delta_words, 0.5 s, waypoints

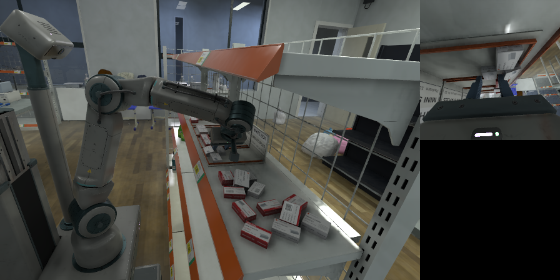R 55 297 670, -15 71 69, -98 0 -22, 36. Base. Camera 1280, 2 38 93, 100 -5 0

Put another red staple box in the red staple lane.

R right 22 up 33 near 129 tipnear 13 cw 5 tipright 25 open 1 B500500500
